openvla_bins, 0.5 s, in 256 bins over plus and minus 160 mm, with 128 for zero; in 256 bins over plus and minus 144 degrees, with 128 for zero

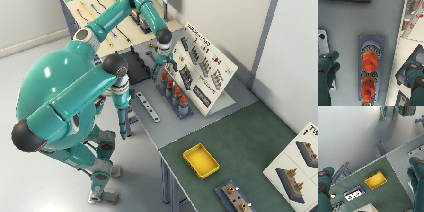R -116 39 997, 4 65 76, 1 -76 65, 126, tips 0 -75 146, 12 74 147, -12 74 147. L 30 -167 1494, 3 65 76, 88 -38 29, 117, tips 0 70 147, 12 -64 149, -12 -64 149. Base. Camera 1144, -4 -65 -76

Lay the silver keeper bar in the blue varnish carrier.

128 128 128 128 128 128 255 128 128 128 128 128 128 128 128 128 128 122 121 128 128 128 247 128 123 130 128 129 128 128 130 129 128 128 128
